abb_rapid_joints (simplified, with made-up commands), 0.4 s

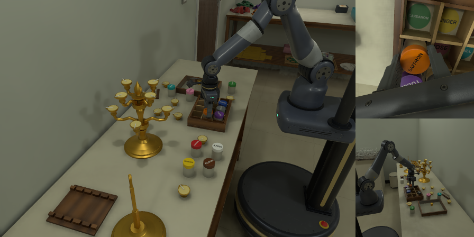R joints -24 45 86 0 49 -1, 487 195 75, -1 0 -100, 42 -91 0, 41. Torso joints 507. Base. Camera 321 1194 729, 24 -79 -57, -96 -30 0
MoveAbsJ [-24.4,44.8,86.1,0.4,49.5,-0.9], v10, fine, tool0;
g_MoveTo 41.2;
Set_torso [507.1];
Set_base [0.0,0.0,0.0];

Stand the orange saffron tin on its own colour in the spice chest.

MoveAbsJ [-24.4,45.7,86.2,0.3,48.3,-0.8], v30, fine, tool0;
g_MoveTo 33.3;
Set_base [0.0,-0.1,0.0];
